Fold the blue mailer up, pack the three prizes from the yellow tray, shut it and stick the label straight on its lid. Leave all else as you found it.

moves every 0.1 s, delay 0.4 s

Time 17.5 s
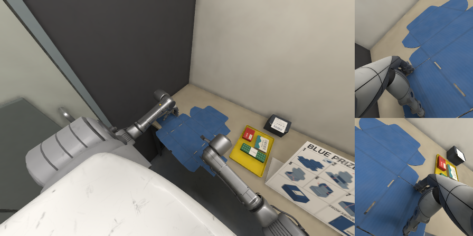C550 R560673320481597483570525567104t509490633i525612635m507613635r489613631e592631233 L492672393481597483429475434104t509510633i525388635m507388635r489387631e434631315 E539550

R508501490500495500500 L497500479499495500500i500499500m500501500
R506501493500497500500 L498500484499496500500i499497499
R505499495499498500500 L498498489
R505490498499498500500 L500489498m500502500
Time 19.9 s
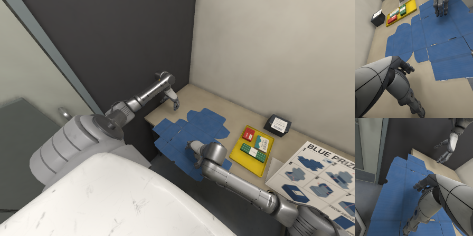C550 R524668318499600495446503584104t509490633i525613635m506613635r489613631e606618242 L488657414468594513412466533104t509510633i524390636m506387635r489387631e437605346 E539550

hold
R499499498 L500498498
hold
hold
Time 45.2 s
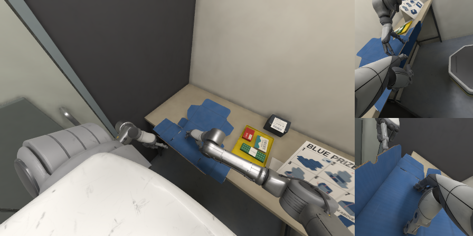C550 R531676344499600503436497577104t509491632i525613635m506613635r489613631e603609257 L459676338496600500400496495000t529409594i529345604m506456569r489459563e406629260 E539550

L500495518501503501500
Rm501495501 L508492524501506502500
L515490527501508502500
L520489526501509502500
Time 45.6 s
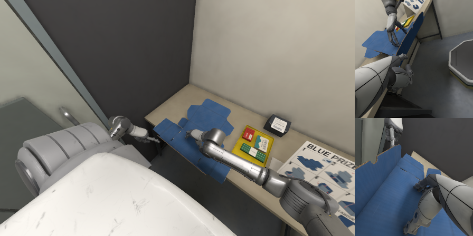C550 R531676344498600503436497577104t509491632i525613635m506613636r489613631e603609257 L447678348496600499400496494000t529409594i529345604m506456569r489459563e403627267 E539550

L525491522500510501500i499500501e510501537
L528492518499511500500i497502503e513502536
L531494513499512500500i496502503
L533495509500513500500i496499500
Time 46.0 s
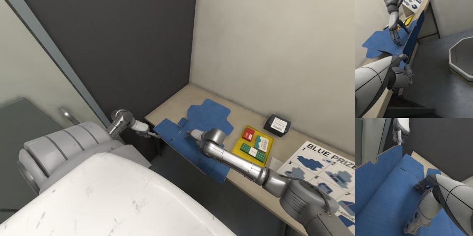C550 R531676344499600503436497577104t509491632i525613635m506613635r489613631e603609257 L451675358494600501400494502000t529409594i530346604m506456569r489459563e403626281 E539550

L535498503501514501500i498496495
L535501497501515501500i500494493
L532504491500515501500i503496495
L524506489500513500500i506496495
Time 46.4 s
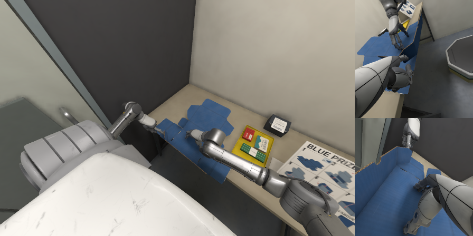C550 R531676344499600503436497577104t509491632i525613635m506613635r489613631e603609257 L462673365493600501402493519000t529409594i527349609m506456569r489459563e409627295 E539550

L504502496500502499500i508497495e504503498
L484498504500490498500i508497495
L470498507500482498500i505497495
L467501505501481497500i499496495
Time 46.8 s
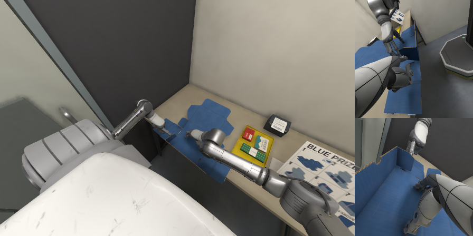C550 R531676344499600503436497577104t509491632i525613635m506613635r489613631e603609256 L476674363492600503408491539000t529409594i527344604m506456569r489459563e413628302 E539550

L467504500502481497500i493496494
L468507494502481497500i494499498
L469510486501482495500i497503505
L472513478501484493500i500505507e497506452
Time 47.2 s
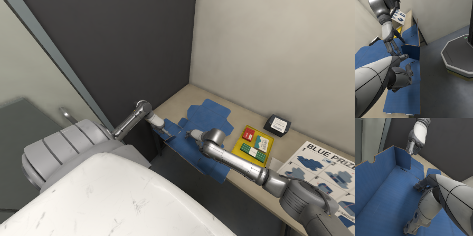C550 R531676344499600503436497577104t509491632i525613635m506613635r489613631e603609256 L469674365494600502403494525000t529409594i535342601m506456569r489459563e410628295 E539550

L474515473501484492500i500505506e501506448
L476516471501485492500e503504449
L481516475501488494500e504501459
L487517483501492495500e506502472
